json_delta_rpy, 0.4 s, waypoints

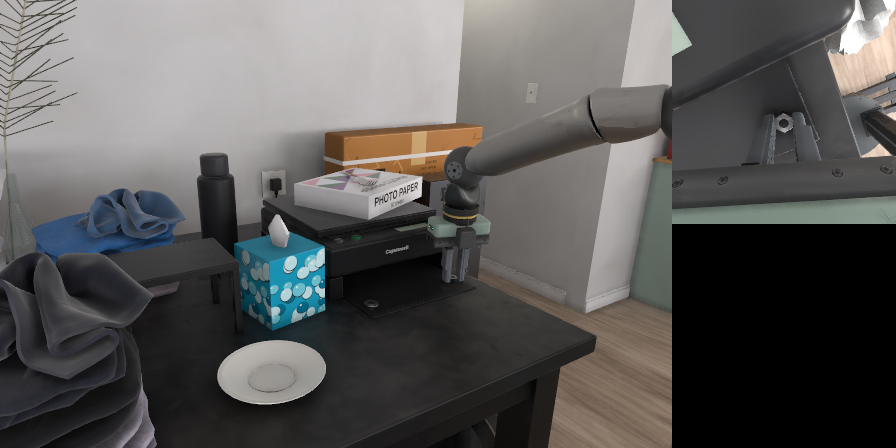R 218 -490 23, -2 -7 -100, -94 33 0, 18. Camera 877 173 414, -48 -82 -30, -86 50 0

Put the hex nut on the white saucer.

{"arm": {"position": {"x": 34.0, "y": 16.2, "z": 37.2}, "rotation": {"roll": -1.0, "pitch": -0.1, "yaw": 7.8}, "grip": 0.00}}
